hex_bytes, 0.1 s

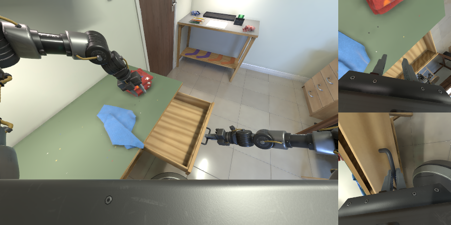R 251 690 298, -67 67 32, 60 74 -29, 10. L -163 454 462, 33 94 13, 92 -35 16, 42. Base. Head 0 54. Camera 1383, 0 81 58, 100 0 0

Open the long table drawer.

8068177E7800800800FF98008008008008008009D2800800800800800
